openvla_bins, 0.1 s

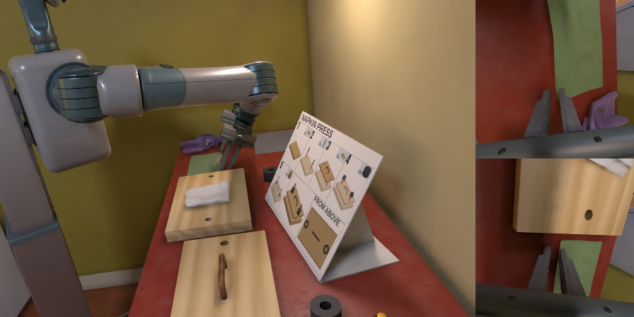R -48 40 1409, -36 88 32, -93 -32 -16, 17. L -55 -42 1623, -35 88 32, -93 -32 -16, 17. Base. Camera 565, -14 -92 -36

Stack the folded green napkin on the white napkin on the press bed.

128 125 127 129 130 122 42 128 125 127 128 130 123 42 128 128 128
